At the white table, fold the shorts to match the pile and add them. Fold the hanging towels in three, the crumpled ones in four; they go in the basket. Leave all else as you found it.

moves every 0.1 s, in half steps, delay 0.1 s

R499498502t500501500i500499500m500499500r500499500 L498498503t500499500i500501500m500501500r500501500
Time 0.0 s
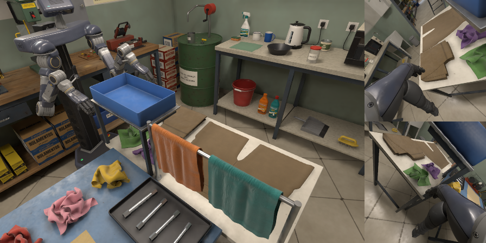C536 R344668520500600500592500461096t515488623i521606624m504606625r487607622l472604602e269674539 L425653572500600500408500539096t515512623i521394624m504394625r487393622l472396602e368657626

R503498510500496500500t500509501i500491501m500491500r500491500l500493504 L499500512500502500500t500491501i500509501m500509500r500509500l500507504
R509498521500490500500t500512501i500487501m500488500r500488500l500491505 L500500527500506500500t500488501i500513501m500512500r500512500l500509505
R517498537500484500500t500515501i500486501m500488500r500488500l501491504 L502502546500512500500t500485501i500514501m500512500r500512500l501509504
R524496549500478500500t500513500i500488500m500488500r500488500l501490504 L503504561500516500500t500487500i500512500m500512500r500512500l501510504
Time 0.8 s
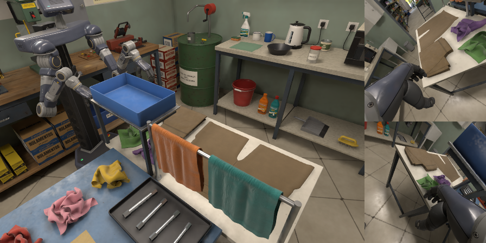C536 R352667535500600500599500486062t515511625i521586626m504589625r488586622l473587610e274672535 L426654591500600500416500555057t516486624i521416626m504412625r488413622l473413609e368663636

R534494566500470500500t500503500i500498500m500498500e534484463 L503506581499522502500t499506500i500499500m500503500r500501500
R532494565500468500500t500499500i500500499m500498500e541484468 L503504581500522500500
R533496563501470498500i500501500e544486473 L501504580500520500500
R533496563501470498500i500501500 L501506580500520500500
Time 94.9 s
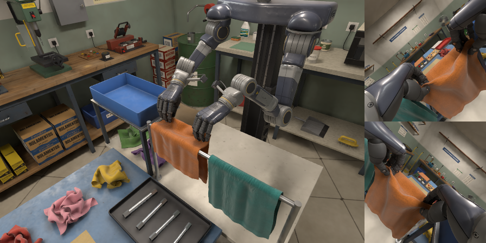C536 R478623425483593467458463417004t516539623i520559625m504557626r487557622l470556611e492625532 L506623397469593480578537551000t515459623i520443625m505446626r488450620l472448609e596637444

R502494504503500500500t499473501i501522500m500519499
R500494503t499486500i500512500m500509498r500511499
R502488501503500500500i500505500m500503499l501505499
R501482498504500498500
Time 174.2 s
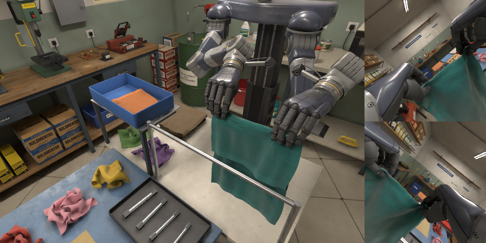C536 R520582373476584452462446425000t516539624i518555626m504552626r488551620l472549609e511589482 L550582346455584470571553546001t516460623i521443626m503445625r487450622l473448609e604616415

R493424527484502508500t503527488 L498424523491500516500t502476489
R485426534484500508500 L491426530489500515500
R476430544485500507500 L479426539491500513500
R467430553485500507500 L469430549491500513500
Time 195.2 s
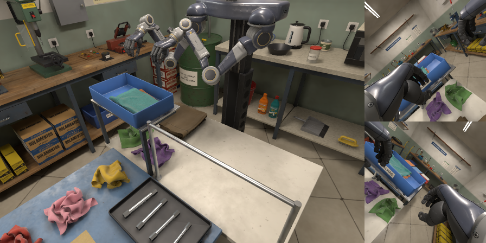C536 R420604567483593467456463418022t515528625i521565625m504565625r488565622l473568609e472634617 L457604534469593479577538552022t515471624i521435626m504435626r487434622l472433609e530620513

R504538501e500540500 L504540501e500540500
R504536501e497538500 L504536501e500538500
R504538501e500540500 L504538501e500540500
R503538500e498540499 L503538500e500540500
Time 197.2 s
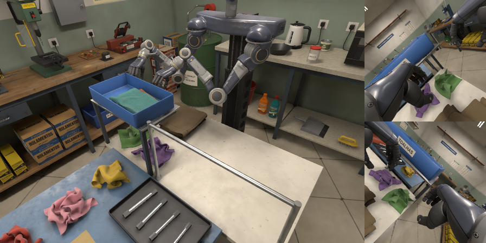C536 R420643562488594469464467413040t515520625i521574625m504574625r488575622l473576609e483660613 L456643531472594482581533549040t515481624i521426626m504426626r487426622l472424609e541649511

R498566476506494499500 L494568488502504497500
R494566474506494499500 L491566486502504497500e525516489
R492566470504494498500 L487566483502504497500
R489566467503496500500 L482566480502504497500
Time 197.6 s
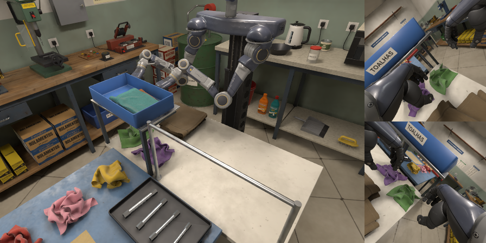C536 R419659556490595472469470410040t515520625i521574625m504574625r488575622l473576609e489663610 L454659529474595485583530547040t515481624i521426626m504426626r487426622l472424609e548654510

R487564466504496501500 L481566479504502495500
R487562463506496499500 L479562478502502497500
R484560461506496499500 L478562476502502497500
R484560461504496501500 L476562475502502497500
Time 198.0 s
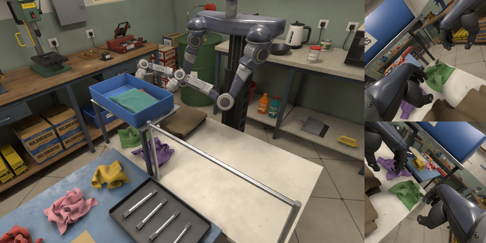C536 R416674549493597475472474408040t515520625i521574625m504574625r488575622l473576609e490663608 L449674525477596487585526546040t515481624i521426626m504426626r487426622l472424609e551656509

R485558459504496501500e482494497 L476558475502500497500
R487554461503496500500 L476552475502500497500
R487546463503496500500 L478546479502500497500
R491536469503496500500 L482536484
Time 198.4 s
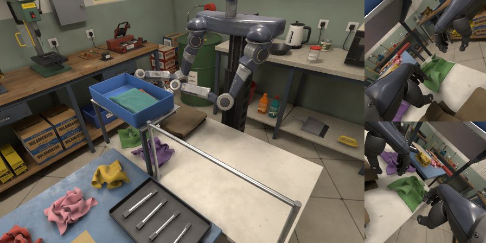C536 R412687540494597478475477406040t515520625i521574625m504574625r488575622l473576609e486662607 L444687519480597489586522546040t515481624i521426626m504426626r487426622l472424609e550655509

R493526475 L487526488503500500500
R497512488502500501500 L496512492
L501502498500500500500
hold
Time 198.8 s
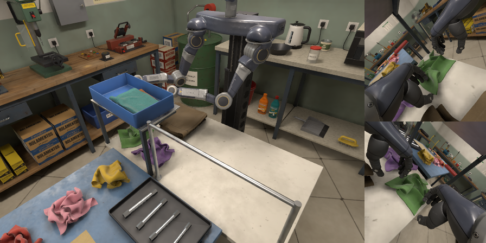C536 R410693535495598480476479405040t515520625i521574625m504574625r488575622l473576609e483661605 L440693516482598491586520546040t515481624i521426626m504426626r487426622l472424609e548654508

hold
hold
R503498500
L501498498
hold
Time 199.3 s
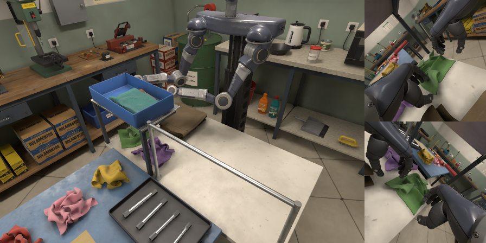C536 R410693535495598480476479405040t515520625i521574625m504574625r488575622l473576609e483661605 L440693516482598490586521546040t515481624i521426626m504426626r487426622l472424609e548654509

hold
hold
R502502497503494500500t500502500i500499500m500499500r500495500l500495500 L500502500501498498500t500498500i500502500m500501500r500505500l500504500
R505504494506486499500t500509498i500496499m500497499 L497506498504496495500t501491499i500506499m500503499
R505508489510480500500t500504500i500497500m500496500r500497500l500497500 L495510494506494492500t500496500i500504500m500504500r500503500l500502500
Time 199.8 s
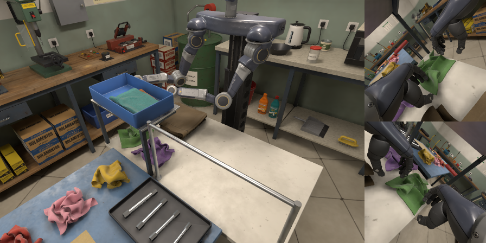C536 R410694535496598481478480405039t515520625i521574625m504574625r488574622l473575609e482661605 L440693516482598490586520547040t515481624i521426626m504426626r487427622l472425609e547653509

R505514486513478499500t500506499i500497500m500498500r500499500l500499500 L494514491505492489500t500494499i500504499m500503499r500501500l500501500
R503516485513476499500t501514497i500492499m500496499 L493516490505492489500t501485496i500509498m500505499
R503516485510476500500t500502500i500499500m500499500 L494518491506492492500t500497500i500502500m500501500
R503518485510478500500t501508498i500495499m500496499 L494518491506494492500t501493499i500504500m500503500
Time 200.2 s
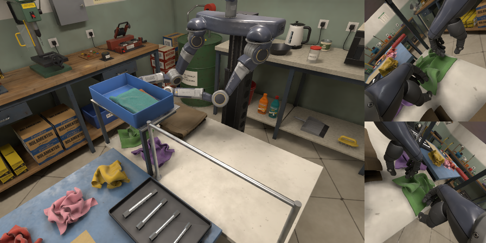C536 R410697533499599489494489401025t515530623i521569625m504570625r488570622l472572609e475657603 L438697515490599494585512552024t515471623i521433624m504430625r487430622l472427609e542650510

R505520486510480500500t499491502i500503501m500500501 L493518493506496492500t499509502i500495501m500499500
R504520488509482501500 L494520491505496494500m500499500
R503520490506484502500 L494520491504498495500
R503518492504490501500 L499518494
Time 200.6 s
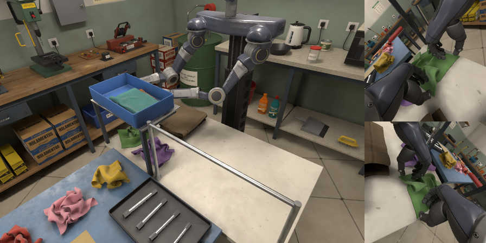C536 R411702530500600496509496401026t515528624i521568625m504569625r488570622l472572609e469652599 L436702513497600498583504556026t515472624i521432625m504431625r487430622l472428609e538647511

R502516497 L501516498501500498500
R503514500 L503516500
R503510500 L503510500
hold
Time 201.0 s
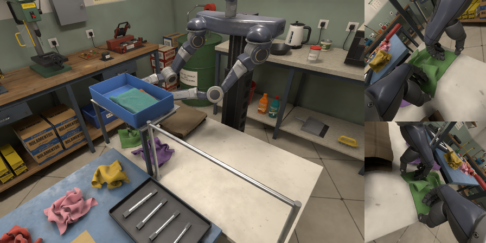C536 R410705529500600498514498401030t515525624i521569626m504569626r488570622l472572609e467651597 L436706512498600499583502556030t515475624i521431625m504431625r487430622l472428609e536645512

hold
Rm500501500 Lm500500501
Rt501504500i500495500m500496500r500495500l500496500 Lt501497501i500503501m500503501r500505500l500504500
R503504502t500505500i500494500m500495500l500495500 Lt501496500i500504500m500504500l500505500
Rt500505500i500494500m500495500r500495500l500495500 Lt500495500i500505500m500505500r500506500l500505500
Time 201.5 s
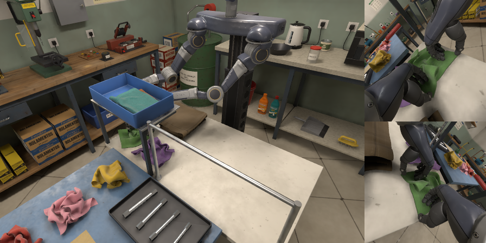C536 R410706529500600497514497401029t515525624i521568626m504568625r488569622l472571609e467651597 L436706512498600499583502556029t515475624i521431625m504432625r487431622l472429609e536645512

Rt500504500i500494500m500495500r500495500l500495500 Lt500495500i500507500m500505500r500506500l500506500
Rt500504500i500494500m500495500r500495500l500495500 Lt500496500m500505500r500506500l500506500
Rt500504500i500493500m500495500r500495500l500495500 Lt500496500i500506500m500505500r500506500l501506500
Rt500505500i500493500m500495500r500494500l500495500 Lt500495500i500507499m500505500r500506500l501506500
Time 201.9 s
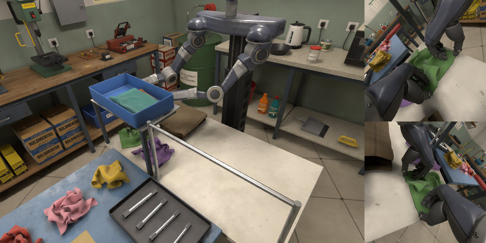C536 R410706529500600497514497401016t515530624i521561626m504561625r488563622l472564609e467651597 L435706512498600499583502556017t515470624i521438626m504438625r487439622l472436610e536645512

Rt500505500i500493500m500495500r500494500l500495500 Lt500495500i500507499m500505500r500506500l500506500
Rt500505500i500492499m500494500r500494500l500495500 Lt500495500i500506500m500505500r500506500l500506500
Rt500505500i500492498m500494500r500494500l500495500 Lt500495500i500505500m500505500r500506500l500506500
Rt500505500i500494498m500494500r500494500l500495500 Lt500494500i500506500m500505500r500506499l500506500
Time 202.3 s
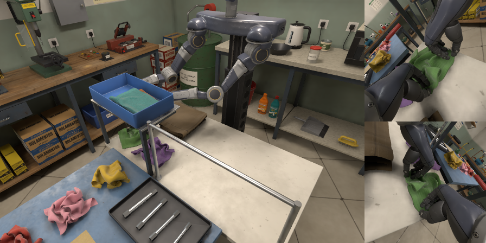C536 R410706529500600497514497401004t515535625i521553626m504555626r488556622l472558609e467651597 L435706512498600499583502556005t515465625i521445626m504444625r487447622l472444610e536645512

Rt500506500m500494500r500494500l501495500 Lt500493500i500506499m500505500l500505500
Rt500506500m500495500r500495499l501495500 Lt500497499i500506498m500506499
Rt500508499 Lt501488496i499507497m500504498
Rt500509499 Lt503472489i498515494m501508496
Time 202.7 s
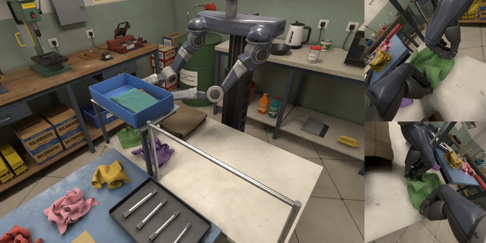C536 R410706529500600497514497401000t515539626i521549625m504548626r488549622l472551609e467651597 L435705512498600499583502556002t515464626i522448626m504447627r487453621l472450610e536645512

Rt502518493i499493497m501495497r500499500l500499500 Lt505458480i497522490m501511494
Rt504532484i498484493m501491495 Lt506455475i497524488m501513493
Rt506543475i497476488m501488492 Li497524488
R503504500t506540477m502489493
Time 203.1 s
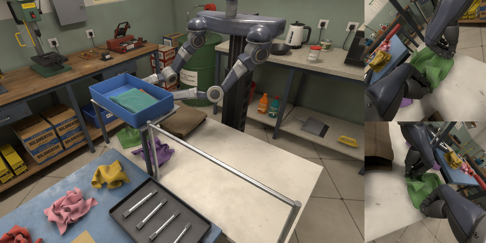C536 R410706529500600498514498401000t514545624i521551626m504547625r487547621l472549609e467651597 L435706512498600499583502556000t515462626i522448626m502448626r487453621l472451610e536645512

Li497525487
Rt507536479 Lt506456475
Rm502490494
hold
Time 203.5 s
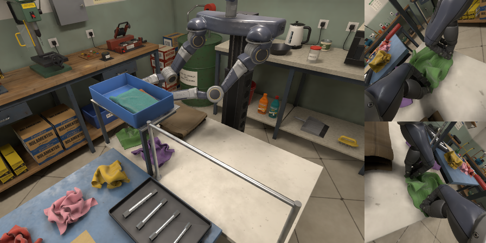C536 R410706529500600497514497401000t513549623i522550626m503546625r488546621l472549609e467651597 L435706512498600499583502556000t515462625i521448626m501448625r487453621l472451610e536645512

R504502501
R506496502500500500500 L506498499499500502500
R506488502499500502500 L508490499499502502500
R508478503498500503500 L508480499496504502500
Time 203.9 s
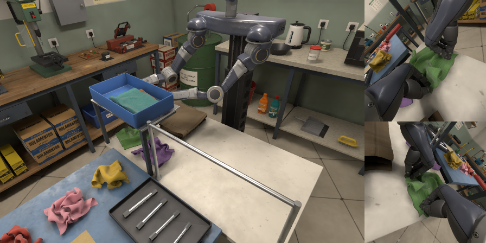C536 R411705529500600497514497401000t514550623i522551626m504546625r488546621l472549609e467651597 L436705512498600499583503556000t515462625i521448626m501448625r487453621l472451610e536645512

R509468504495502504500 L510470500495506504500
R510464507495502504500 L512464501495510504500
R510462510495502504500 L514464501494510505500
R510464510494502505500 L516464502494510505500e518510481
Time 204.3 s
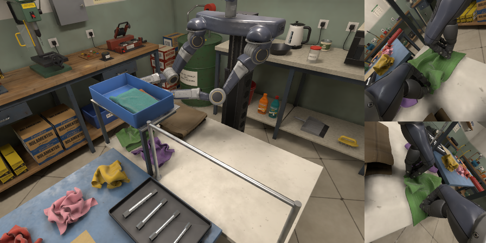C536 R412700529498600494513495401000t514550623i522551626m504546625r488547621l472549609e470653600 L437700512495600496586506551000t515462625i522448626m501449625r487453621l472451610e540648510

R512466511493504507500 L516464502494512505500
R514466515493502507500 L519466501491512506500
R514466518493502507500t501494501i499499499m500505500r500504500l500504500 L522468504491512506500
R514470518493502507500t500493500i500501500m499505501e520512520 L525470503491512506500
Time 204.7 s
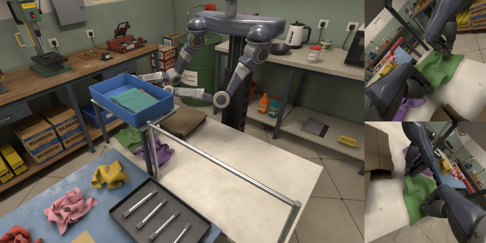C536 R414692532493599489511490401000t514550623i522551626m504546625r488547621l472549609e475656603 L440692512490599491589513543000t516461625i522447626m501449625r487453621l472451610e545651506

R514474518491502506500t499493500 L522474504491512506500
R514478515492502504500t499502497i500493498m499502501 L518480503491510506500
R509484511495502504500t499499500i500496499m499503502 L514484501495506504500
R505492506498500503500t499499500 L509490501496504502500
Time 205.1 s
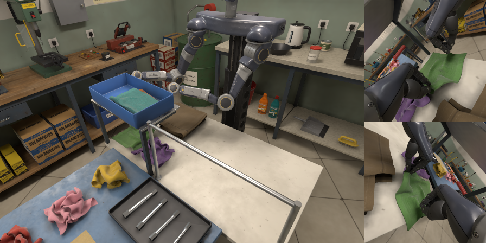C536 R416686535488598483510484402000t515547622i523554626m504547624r488550621l472553609e480659606 L444687513485598485592519534000t516461625i522447626m502450625r487453621l472451610e550655505

hold
Rt499499500 L503500500500500500500
hold
Rt499499500
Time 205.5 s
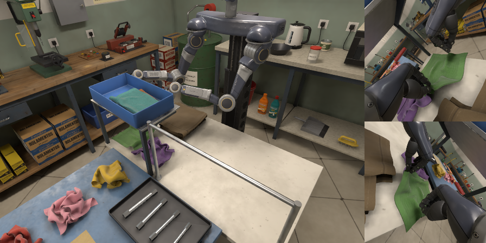C536 R416686536486597482510484402000t515547622i523553626m503547624r488550621l472553609e481660607 L445686513484597483592521532000t516461625i522447626m502450625r487453621l472451610e552655505

Rm499504501
hold
R501498506498502499500t499496500i499500500m498506502r500503501l500502500
R498498516494502495500t499485502i501511502m499514503r499512501l499508501
R496500526489502492500t499474502i501521502m499524503r500517501l499521501
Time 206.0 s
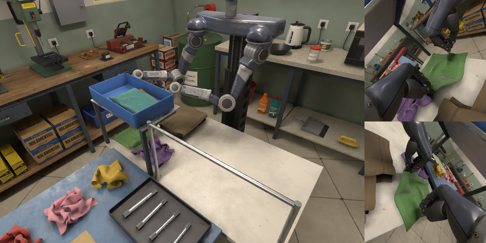C536 R416686537487597481510482402000t514544622i523553626m502552626r487552622l472554609e481660607 L445686513484597484592521532000t516461625i522447626m502450625r487453621l472451610e552655505

R493504537484502491500t500474501i500518500m500522500r500518500l500521500
R489508542481502489500i499514499m501515499r501510499
R488512543479504488500t501493500i498508498r500510499l501507499
R489514542478504489500m501502499
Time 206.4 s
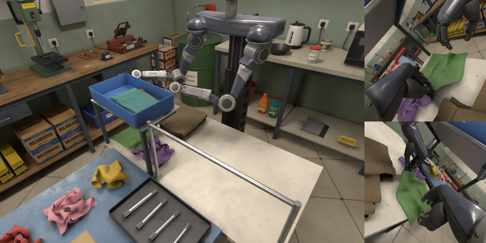C536 R414687545494595469506469405044t514517623i523575627m502576626r488571622l472576610e483661609 L445686513484597484592521532000t516461625i522447626m502450625r487453621l472451610e552655505

R492516539477504491500t501500500i499501499m501500499r500504500
R493518534477502494500t501501500
R493520527477502494500
R492526524476504495500t501501501m501500500
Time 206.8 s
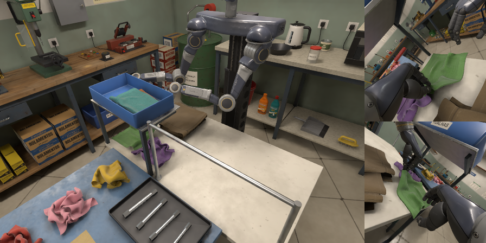C536 R412691552499588453501453412046t515516624i522577626m503577625r488577622l472578610e483661610 L445686513484597484592521532000t516461625i522447626m502450625r487453621l472451610e552655505

R495536521475504497500t500501501
R496542519474504498500
R495546516474504501500
R498544513476504502500
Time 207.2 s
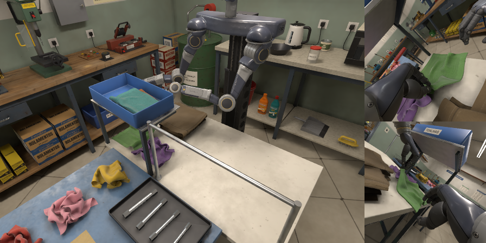C536 R410699556499577436498436423045t515517625i522577626m504577625r488577622l472578610e482660610 L445686513484597484592521532000t516461625i522447626m502450625r487453621l472451610e552655504

R501536506482506502500
R502528494489506502500
R502522477492504501500
R501512461494502501500
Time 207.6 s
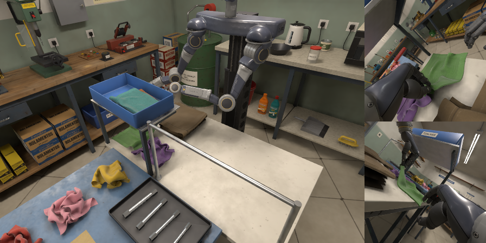C536 R409707556496568427496427432045t515517625i522577626m504577625r488577622l472578610e477658609 L445686513484597484592521532000t516461625i522447626m502450625r487453621l472451610e552655505

R500504456
R501502458
R501498464
R501496468
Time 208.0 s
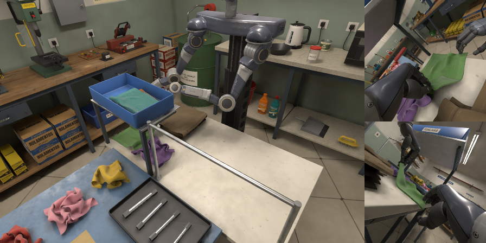C536 R409708546495567426495426433045t515517625i522577626m504577625r488577622l472578610e475656605 L445686513484597484592521532000t516461625i522447626m502450625r487453621l472451610e552655505

R500498476
R502498484
hold
hold
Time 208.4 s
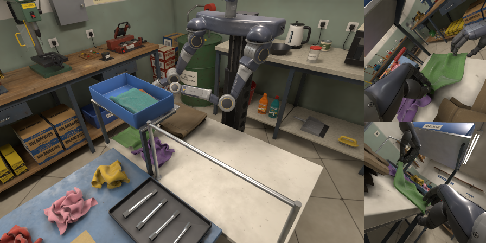C536 R408708542495567426495426433045t515517625i522577626m504577625r488577622l472578610e474656603 L445686513484597484592521532000t516461625i522447626m502450625r487453621l472451610e552655505

hold
hold
hold
R502496501
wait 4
R502498497t500506500i499493500m500495500r500495500l500496500
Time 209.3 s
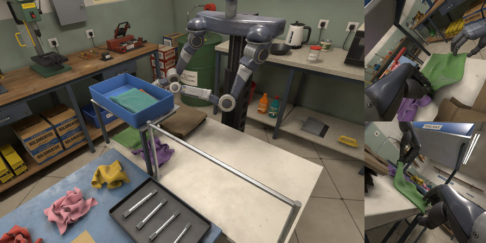C536 R408708542495567426495426433045t515517625i522577626m504577625r488577622l472578610e474656603 L445686513484597484592521532000t516461625i522447626m502450625r487453621l472451610e552655505

R500496493
R499496492t500505500i500493500m500495500r500495500l500496500
R499496494t500505500i500493500m500495500r500495500l500496500
Rt500505500i500493500m500495500r500495500l500496500
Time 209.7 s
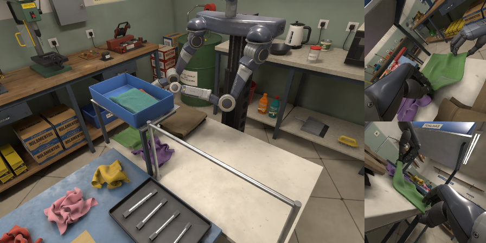C536 R408708540495567426495426433032t515523625i521569626m504571625r488571622l472574610e473656602 L445686513484597484592521532000t516461625i522447626m502450625r487453621l472451610e552655505

Rt500505500i500492500m500495500r500495500l500496500
R503498500t500505500i500492500m500495500r500495500l500495500
Rt500505500i500492500m500495500r500495500l500495500
Rt500505500i500492499m500495500r500495500l500494500
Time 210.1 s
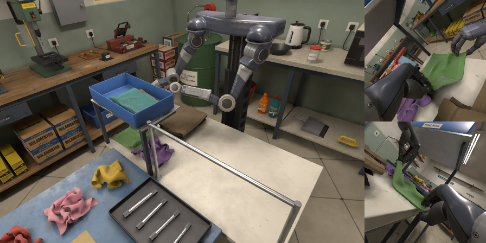C536 R408708540495567426495426433018t515529625i521559626m504565626r488564622l472568610e473655602 L445686513484597484592521532000t516461625i522447626m502450625r487453621l472451610e552655505

Rt500506500i500492499m500494500r500495500l500494500
Rt500506500i500493499m500494500r500495500l501494500
Rt500506500i500493499m500494500r500495500l501494500
Rt500506500i500495499m500494500r500495500l500494500
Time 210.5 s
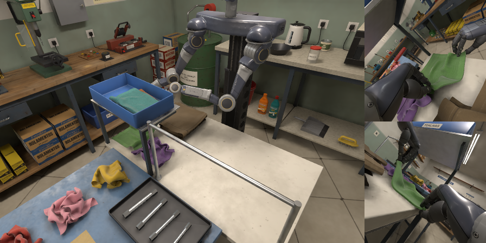C536 R407707540495567426495426433006t515535625i521554627m504557626r488558622l472560610e473655602 L445686513484597484592521532000t516461625i522447626m502450625r487453621l472451610e552655505

Rt500507499i500497499m500494500r500495500l500494500
Rt500509499m500494500r500495500l500494499
Rt499509499m500494500r500495500l500494499
Rt499507499i499494498m500498499r500494500l500495500
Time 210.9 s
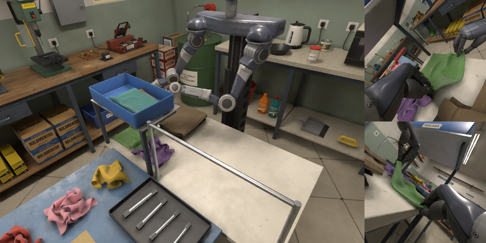C536 R407707540495567426495426433000t516538626i522555627m504552627r488552622l472553609e473655602 L445686513484597484592521532000t516461625i522447626m502450625r487453621l472451610e552655505

Rt501520492i498485495m500494496
Rt503535483i497476489m501487493
Rt505545475i496470485m501484492
hold
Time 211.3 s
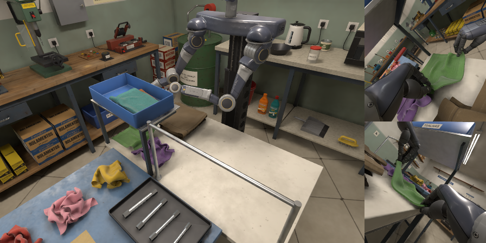C536 R407707540495567426495426433000t515544625i522554627m505546624r488547622l472549609e473655602 L445686513484597484592521532000t516461625i522447626m502450625r487453621l472451610e552655505

Rt505539478i496471486m500493496
hold
hold
R504494498
R504486498 L503498500499502502500
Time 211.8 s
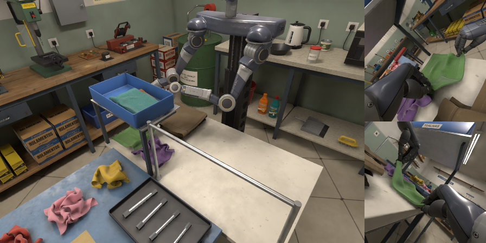C536 R408707540495567426495426433000t515547624i522554627m505543623r488547622l472549609e473655602 L445686513484597484592521532000t516461625i522447626m502450625r487453621l472451610e552655505

R504474501503500500500 L506498499
R506466502504500501500 L508498499496504502500
R508464503504500501500e524512515 L508496499496504502500
R508464503 L507496500496504502500
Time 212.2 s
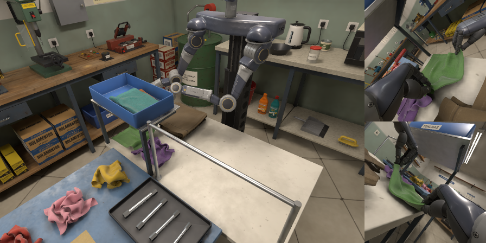C536 R408702540495569428495428431000t515547624i522554627m505543623r488547622l472549609e478658603 L445686512482597482593522530000t516461625i522447626m502450625r487453621l472451610e553656504

R509464504503500500500 L507498500496504502500
R512464504 L507500497496504502500
R511464505502502501500 L507498497496504502500
R514464505502502501500 L507496500496504502500
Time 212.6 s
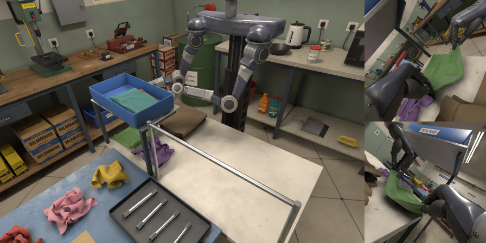C536 R410695541495570429495429430000t515547624i522554627m505543623r488547622l472549609e483661605 L446685512481596480593524527000t516461625i522447626m502450625r487453621l472451610e555657504

R515466506503502500500 L508496503498502503500
R515466506 L508496503498502503500m503510495
R515468506500502500500 L507496500496502502500
R515470506500502500500 L507496500496502502500
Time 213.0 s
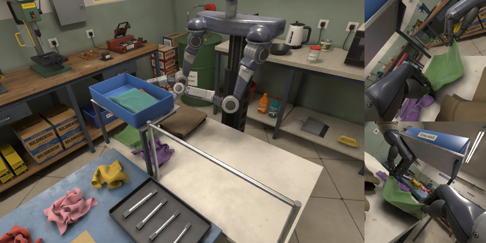C536 R412688543494572430494430429000t515547624i522555627m505543623r488547622l472549609e488663606 L447685512478595478593527524000t516461625i522447626m502450625r487453621l472451610e556658504

R514478505500502500500
R512484504500502500500 L504498501
R508490503
hold
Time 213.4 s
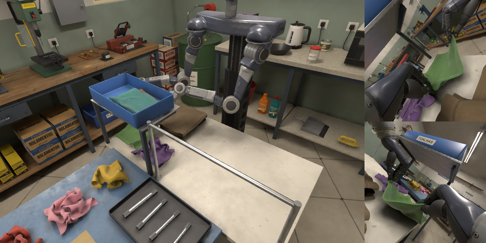C536 R415683544493572431493430429000t515547624i522554627m505542623r488547622l472549609e492664606 L448684512477595477593528523000t516461625i522447626m502450625r487453621l472451610e557658504

hold
hold
hold
R505486504500502500500 L509484504495502504500
R506472509500504500500 L514470508491504506500
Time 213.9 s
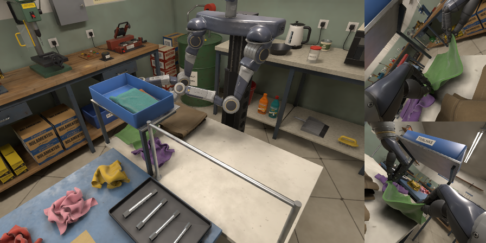C536 R415683544493572431492430429000t515547624i522554627m505542623r488547622l472549609e492665606 L448684512477595477593528523000t516461625i522447626m502450625r487453621l472451610e557658504

R508456516500506500500 L520454510487506508500
R510446517500506500500 L523442512485506511500
R513438517500504500500 L525434510485504511500
R513432517500502500500 L525432510487502511500
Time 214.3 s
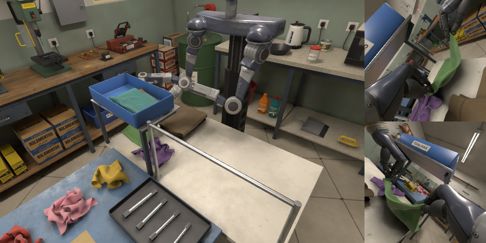C536 R416673547490572431489430429000t515547624i522554627m505542623r488547622l472549609e495665606 L452674514470590468592536516000t516460625i522447627m502450625r487453621l472451610e561660505

R512426514500502500500 L522430511489502509500
R515422511 L520430510490500507500
R515422511 L519430508491500509500e484490491
R513424509 L517432507493500507500
